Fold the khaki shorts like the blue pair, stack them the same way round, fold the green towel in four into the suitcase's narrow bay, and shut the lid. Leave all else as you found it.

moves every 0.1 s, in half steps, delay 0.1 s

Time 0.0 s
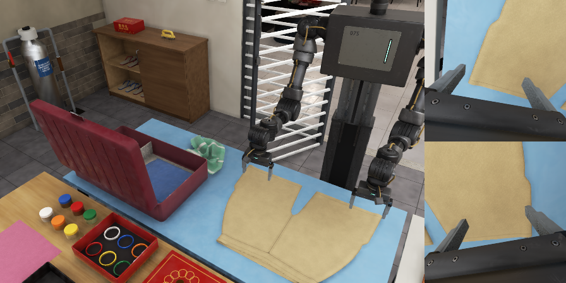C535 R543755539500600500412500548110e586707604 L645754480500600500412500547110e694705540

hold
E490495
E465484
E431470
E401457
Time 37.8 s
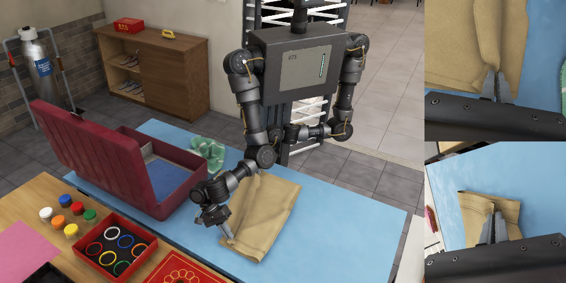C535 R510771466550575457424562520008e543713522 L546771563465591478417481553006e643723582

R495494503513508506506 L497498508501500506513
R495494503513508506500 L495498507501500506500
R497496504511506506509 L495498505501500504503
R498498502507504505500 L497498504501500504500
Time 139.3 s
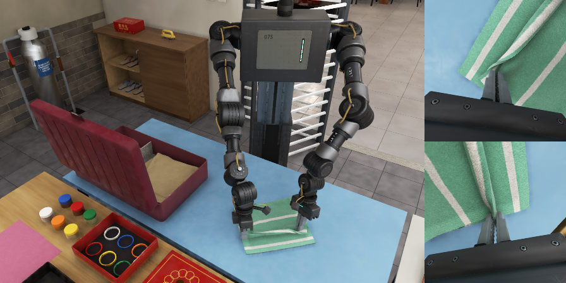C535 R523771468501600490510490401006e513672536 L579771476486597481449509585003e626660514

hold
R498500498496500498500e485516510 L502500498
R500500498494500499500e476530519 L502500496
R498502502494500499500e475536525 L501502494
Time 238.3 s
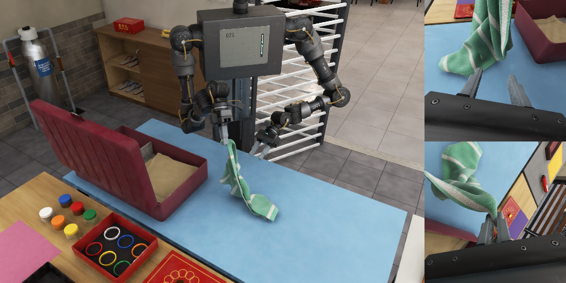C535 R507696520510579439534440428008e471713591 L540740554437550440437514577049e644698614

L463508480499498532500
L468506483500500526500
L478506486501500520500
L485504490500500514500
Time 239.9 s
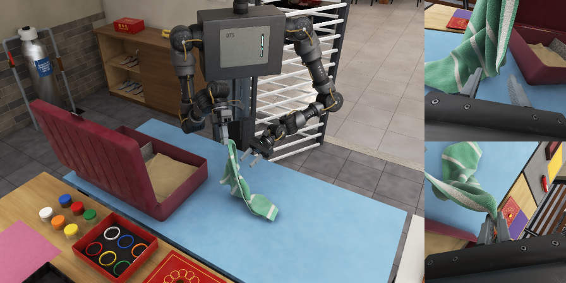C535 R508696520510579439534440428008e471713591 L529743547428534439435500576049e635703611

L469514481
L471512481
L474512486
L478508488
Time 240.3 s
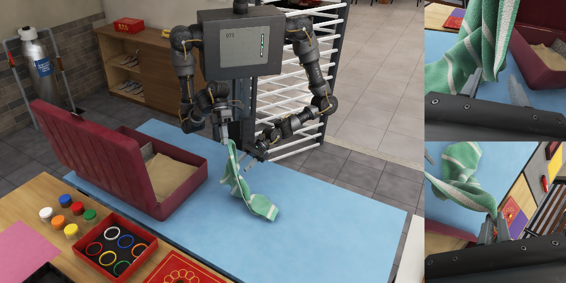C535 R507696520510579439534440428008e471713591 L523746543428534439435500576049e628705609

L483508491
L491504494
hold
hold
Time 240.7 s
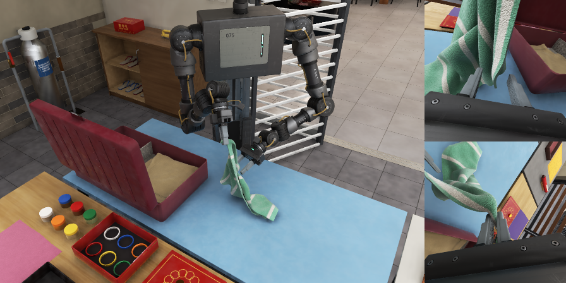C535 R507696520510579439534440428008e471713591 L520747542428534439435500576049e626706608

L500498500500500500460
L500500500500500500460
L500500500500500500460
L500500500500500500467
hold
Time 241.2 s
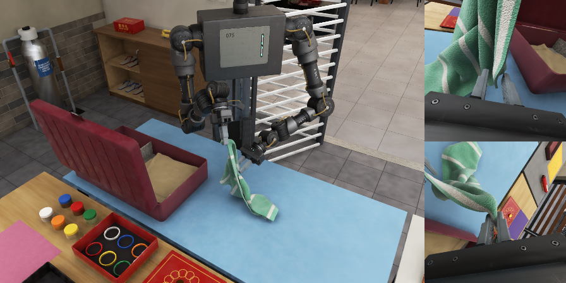C535 R507696520510579439534440428008e471713591 L520747542428534439435500576012e626706608

hold
hold
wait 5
R501496496 L514492502499500496500
R501494492 L528482503498498489500e529488497
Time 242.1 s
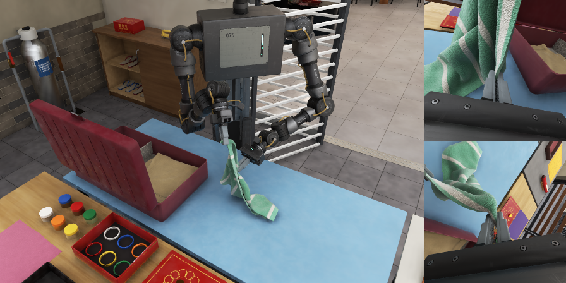C535 R507696520510579439534440428008e471713590 L520747542429534439435500576002e627706608

R502490486498500498500 L546470501497496481500
R505488483 L555460499494496477500
R503486480 L556456495494498475500
R504484478498498498500 L553456488494498475500
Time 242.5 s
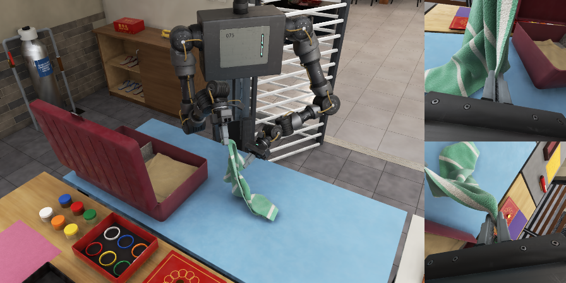C535 R508694517511578439534439428008e473712587 L530741542435542437434511575002e636702607

R504484476 L546454481494496477500
R504482474498498498500 L540450476493496479500
R504480472498500498500e522490477 L539448474495496479500
R505478470498500498500 L539446472495498479500
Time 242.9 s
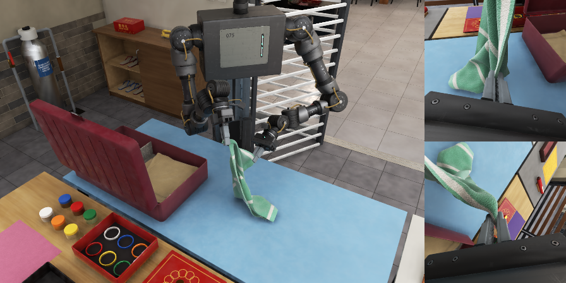C535 R509691512513578438534438429008e477710583 L539731538444549434436525573002e641697604

R505478468498498498500 L541444472495498481500
R505478470497498495500 L539446474495498481500e524468463
R505478468 L536446476495498481500
R503476468498500498500 L537444474495496481500
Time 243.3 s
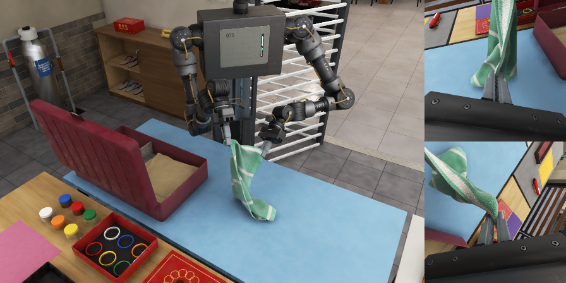C535 R510687506515576437533436430008e480708578 L547720533452554431439536571002e647691597

R505476466498498498500 L535444471497496481500
R505476466497498495500 L531444471497498483500
R505476466 L528442466496500485500
R506476464499498496500 L524444465496500485500e521384386
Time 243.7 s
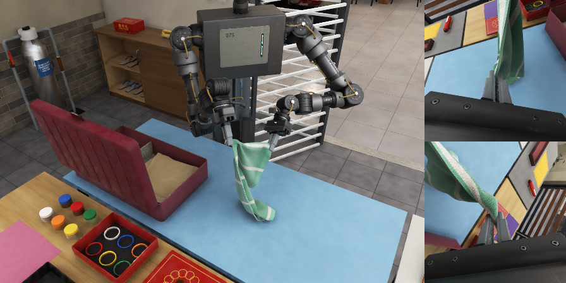C535 R511681498518575437532435432008e484705572 L555707526460558429443546568002e651680585

R506474464499498496500 L523444461498498486500e504352365
R506474462497498495500 L523446459498498486500e482330363
R504474462 L523448457499498484500
R504474464496500497500 L523450459499498484500
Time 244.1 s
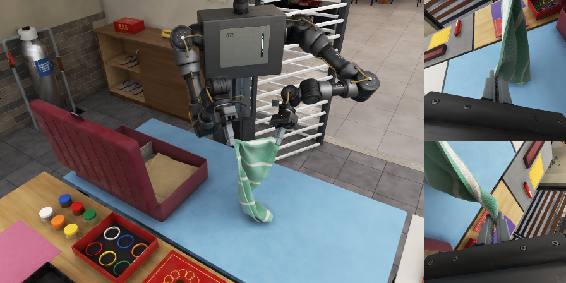C535 R513677492520574436532433433008e487701565 L559696519466559427446552567002e650649559

R506472464499498496500 L523448457499496484500
R508472465499498496500 L523448457498496486500
R508472463497498495500 L521446457498498488500
R506472461 L519448458498498488500
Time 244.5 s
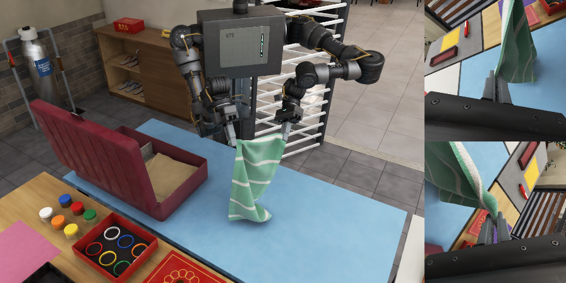C535 R514671484523573436531432434008e491696559 L563686511474561425451558565002e643627549

R507470459497498495500 L517448456498498489500
R507470459 L515448456498498489500
R506472461497498495500 L514448454498498489500
R507470459 L514446454498500489500e496448499
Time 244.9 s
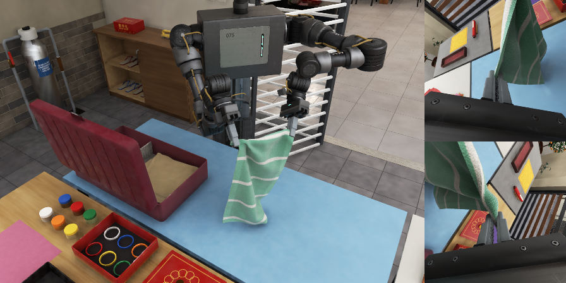C535 R515666475526572435530430435008e494690553 L567675502479562424454562563002e642616548

R507468457497498495500 L514448454498500489500
R507468455 L516448454498498489500
R507468457 L516452454497498491500
R505468454498500498500 L514450452497500493500
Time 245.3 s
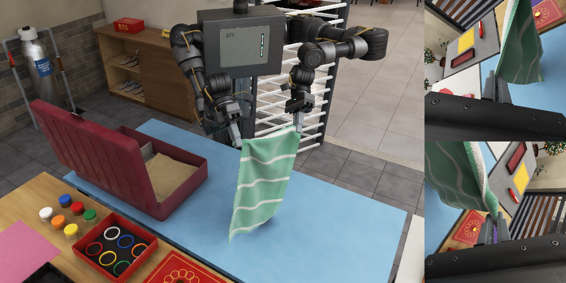C535 R517660466528570434529429436008e496684546 L570664492484562423459566562002e641607549

R506466452 L514452450497500493500
R508466453 L514452452497500493500
R507468457 L513456456499500494500
R506472462 L510462461499500496500
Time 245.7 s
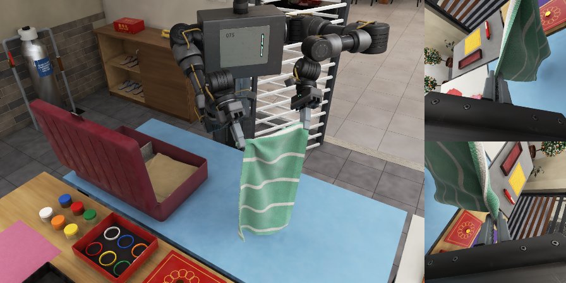C535 R519653457529570434529428437008e497675539 L572655481487562422461569561002e641603549

R503478470 L507470469499498496500
R501484480 L505480481
R500492490 L504488490498500498500
hold
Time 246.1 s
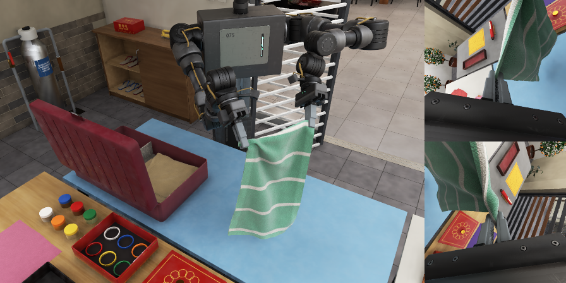C535 R519649451529570434528428437008e496671536 L574649475489562422463570561002e639601549

hold
hold
hold
hold
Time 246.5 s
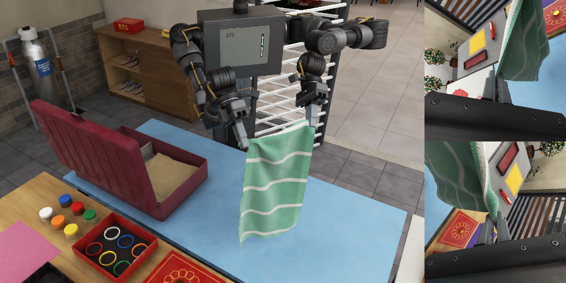C535 R520649451529569434528428437008e496671536 L574649475489562422463570561002e639601549

hold
hold
hold
hold
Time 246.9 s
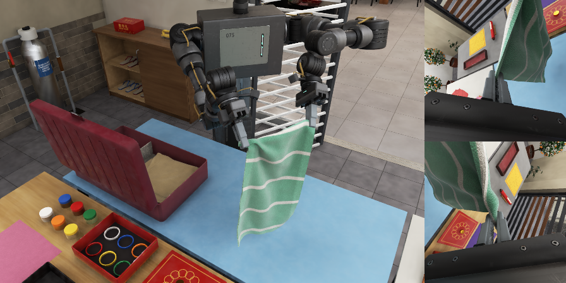C535 R519649451529569434528428437008e496671536 L574649475489562422463570561002e639601549

hold
hold
hold
hold
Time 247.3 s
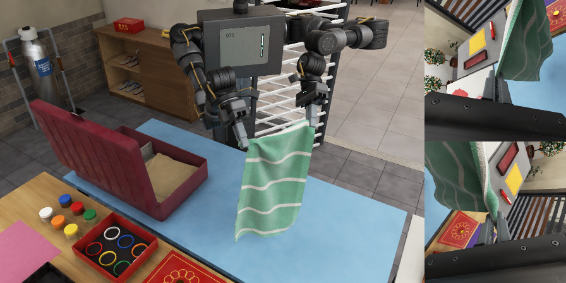C535 R520649451529569434528428437008e496671536 L574649475489562422463570561002e639601549

hold
hold
hold
hold
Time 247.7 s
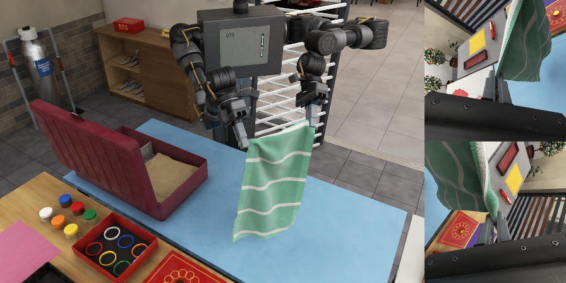C535 R520649451529569434528428437008e496671536 L574649475489562422463570561002e639601549

hold
hold
hold
hold
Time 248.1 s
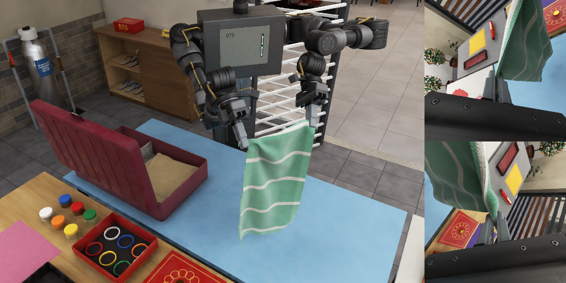C535 R520649451529569434528428437008e496671536 L574649475489562422463570561002e639601549

hold
hold
hold
hold
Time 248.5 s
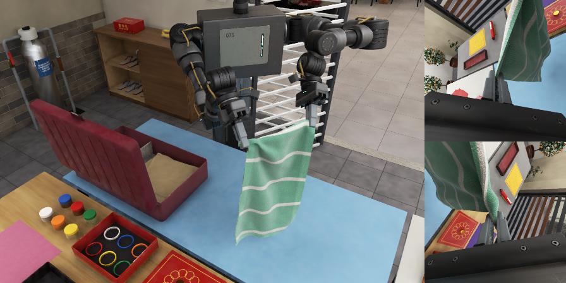C535 R520649451529569434528428437008e496671536 L574649475489562422463570561002e639601549

hold
hold
hold
hold
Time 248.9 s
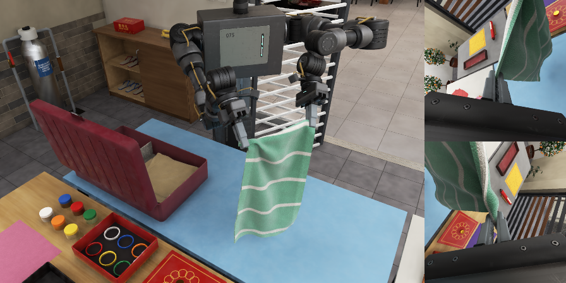C535 R520649451529569434528428437008e496671536 L574649475489562422463570561002e639601549

hold
hold
hold
hold
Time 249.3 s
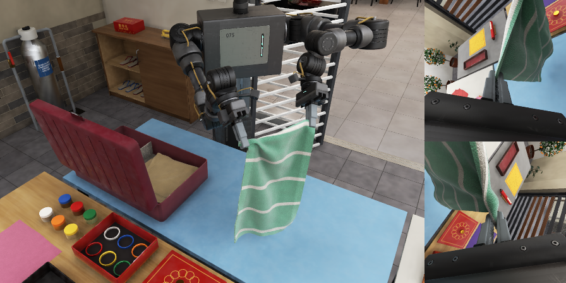C535 R520649451529569434528428437008e496671536 L574649475489562422463570561002e639601549

hold
hold
hold
hold
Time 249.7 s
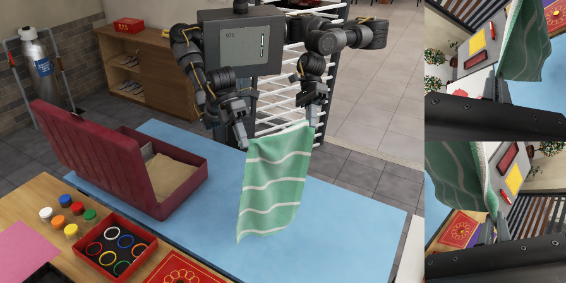C535 R520649451529569434528428437008e496671536 L574649475489562422463570561002e639601549

hold
hold
hold
R498514500 L502508502
R498532502 L500518502
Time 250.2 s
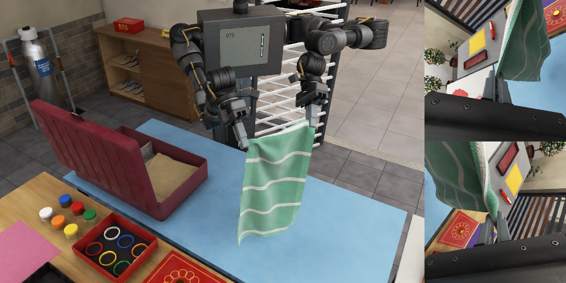C535 R520650451529569434528428437008e496672536 L574650475489562422463570561002e639601549

R499550504 L498530502
R499558504500498500500 L497536504e499516496
R497560508 L495540507
R496556512 L492540513
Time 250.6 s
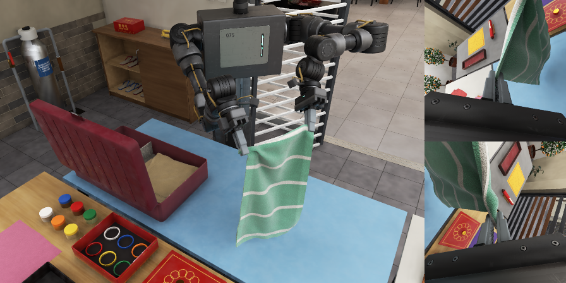C535 R519659452530569434529428437008e496678541 L573656476489562422463570561002e639605548

R490550523 L488542524502500500500
R484546536498498502500 L484542536504500501500
R478540545 L480538545504500503500
R476534551499498504500 L478534551504500503500
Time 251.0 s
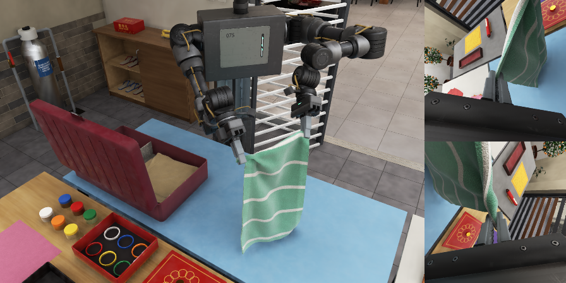C535 R517670458530569434530428438008e495687549 L570665482488563423462569562002e638609547

R475526553 L477528555506500501500
R475524555502498502500 L475524555506500501500e475488490
R475522555502498502500e496530540 L475520555506500503500e469468489
R475522555501498504500e480534535 L475520555506500503500e463452490
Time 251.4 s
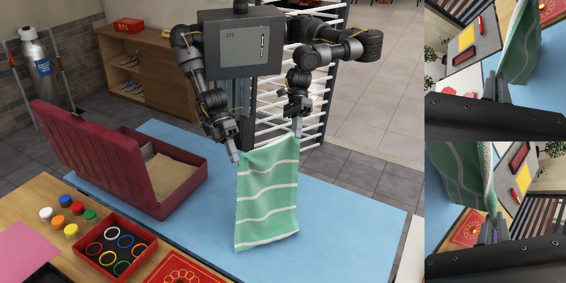C535 R512675467530570435532428438008e496693558 L566670492488565425461566564002e633607544

R475524553e472536536 L475524553508500501500e455450491
R474528550502498502500e472534538 L478526551508500501500e451456490
R476532549e473532540 L478530549510498502500e451464488
R478534549e469532542 L478534549510498502500e452480486
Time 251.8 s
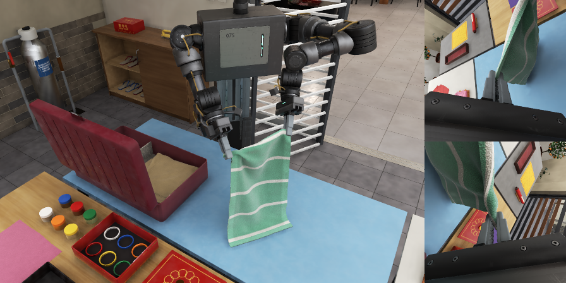C535 R507680478529571436534429438008e491700565 L561675502487568428460562567002e623599542

R480536549502500502500e468530546 L478536547512500502500e449484488
R478538547e476526549 L480536547510500502500e447482489
R478540547502500502500e479526551 L480538547510498502500e447492489
R478540547e474526550 L480540547510498502500e451508488
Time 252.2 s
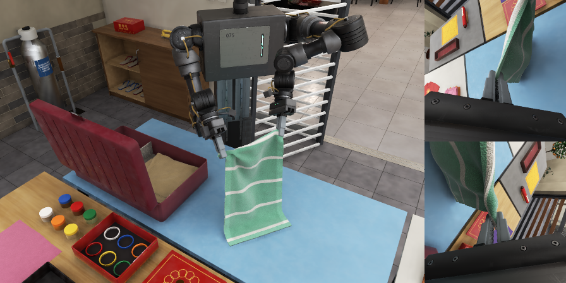C535 R503687487529571436535430437008e486706576 L557682512486573433458557571002e612596540

R478540545502498502500e475522553 L478540545512498502500
R481542543 L479540543512498502500
R481542543504500503500 L481540543510500502500e449510492
R481542543504500503500 L482542546508500501500e438502494
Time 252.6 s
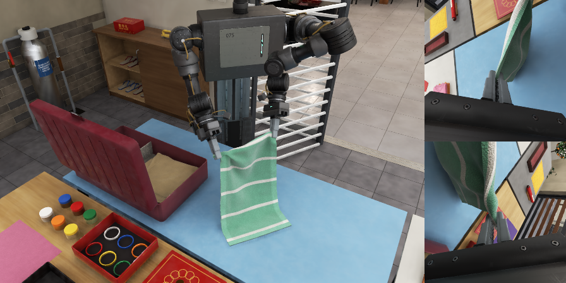C535 R499697498528573438536432436008e483710588 L552692522487578439456551574002e602599538

R479542541504498503500 L481540543508500501500e438508496
R479544541504498503500 L479544543510498500500
R481546542505500505500e487510553 L481546542510498500500
R481546540505500505500e467510551 L483546542508498499500
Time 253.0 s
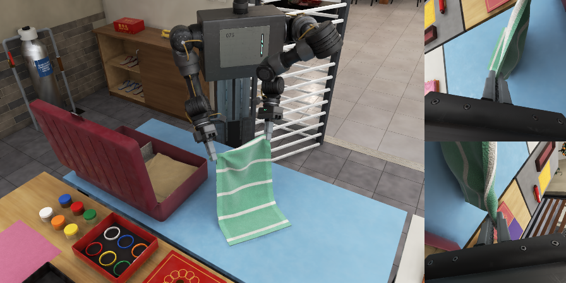C535 R495705506527575440538434435008e483712599 L548701530487581443456547577002e590603537

R481548540505498505500e474508550 L481546542508498501500
R481548540506498503500e496502552 L481546540508498501500
R481548540506500503500e504500549 L481548540508498501500
R484548538507500505500e493500545 L484548538508500501500
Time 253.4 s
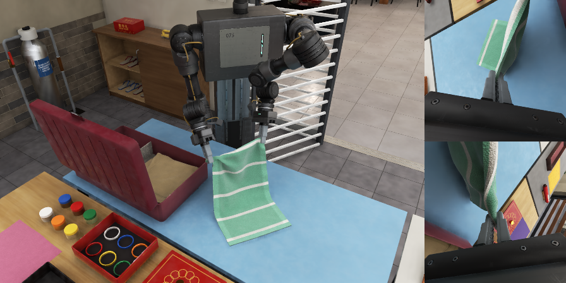C535 R491714513527578443540437433008e481713610 L545709537488584447455543578002e580612536

R484552538513500508500e475502539 L483552540508500499500
R482554538517500509500e466504533 L481554540508498499500e477562502
R482554536519500509500e462504524 L482552538508498499500
R486550526517500507500e460504512 L488548526508498499500
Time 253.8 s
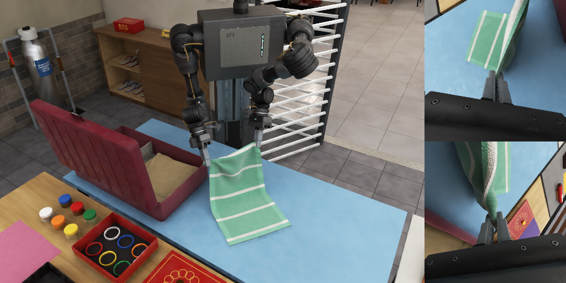C535 R488724521522584450542445428008e476714617 L542720545488587451454539580002e574624537

R500540502515500507500e466504486 L502540502506502499500
R512532478513500506500e476504464 L514532476506502499500e582540491
R522528455511500506500e483502443 L523528455506504499500e615542490
R527526444510500504500e493500432 L529526444507504497500e614534496
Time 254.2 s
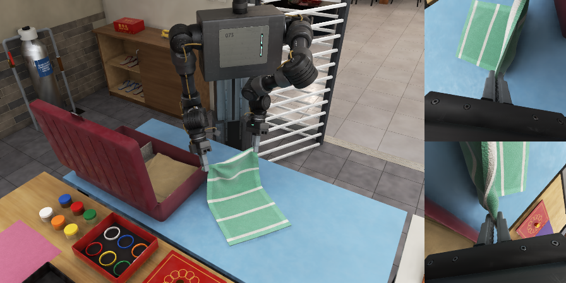C535 R488732520518589459545455423008e470714611 L542728545489589455455536582002e586632536

R525524443508500503500 L527524444505504497500e591518499
R522524449508500503500 L523524447504504499500e572510504
R520524453506500503500 L520524453502504498500
R522524453506500503500 L522524453503504496500
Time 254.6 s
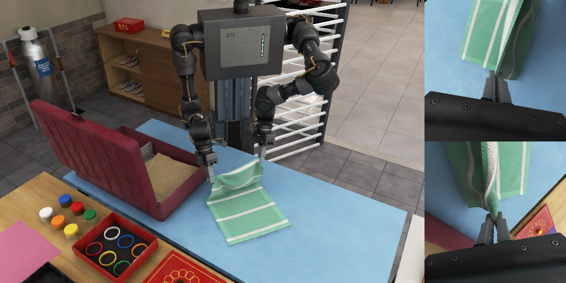C535 R493738509516592464546461420008e471714598 L547733533490590458458534584002e601635537

R522522455506500503500 L521522457
R519520460506500503500 L521520461504502499500
R513514472504500503500 L515516470502502498500
R509508481 L509508479502502498500
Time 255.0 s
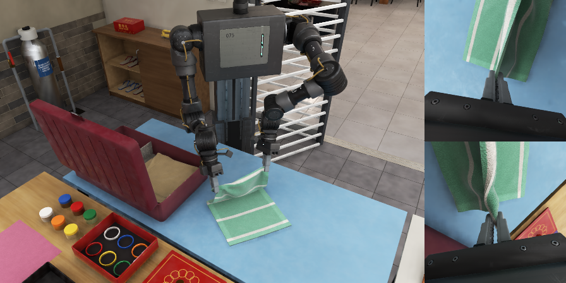C535 R497743500514594468546465419008e474712590 L551738524491591460460533586002e607637538

R504506490502500500500 L504504490
hold
hold
hold
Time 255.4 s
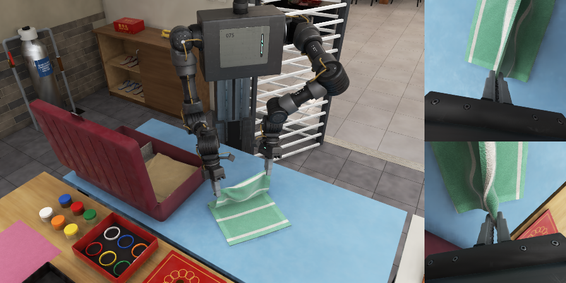C535 R498744498514594469546466418008e475712588 L552739522491592461461533586002e607637538

hold
hold
hold
hold
R503506494 L505506493502502498500
